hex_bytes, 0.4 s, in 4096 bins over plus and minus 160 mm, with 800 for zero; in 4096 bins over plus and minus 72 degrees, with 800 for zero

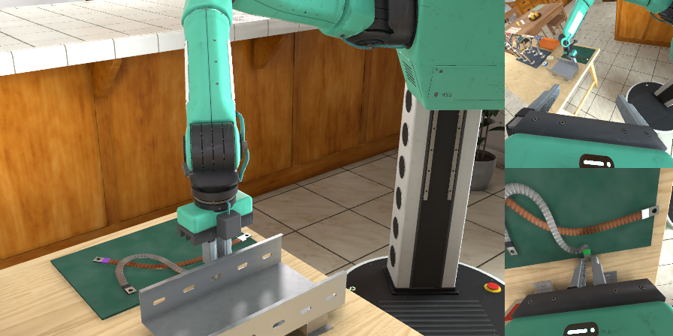R -56 514 805, 1 100 1, 78 -1 62, 12. L 503 124 807, -78 59 19, 46 34 82, 110. Camera 526, 0 39 92, 100 0 0

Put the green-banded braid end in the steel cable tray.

8047E075E8058029E9E96800800801800800800000
